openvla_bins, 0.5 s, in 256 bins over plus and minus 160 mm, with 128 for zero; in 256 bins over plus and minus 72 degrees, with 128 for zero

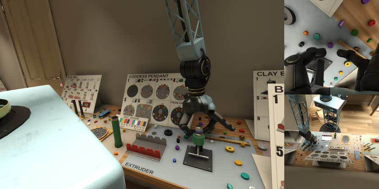R 243 164 565, 17 95 27, 98 -20 6, 27, tips 0 -26 157, 30 125 157, 0 24 160, -30 123 159. Camera 1141, -8 -96 -26

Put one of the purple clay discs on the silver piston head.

128 133 130 128 128 128 46 128 128 128 128 128 128 128 128 128 128 128 128
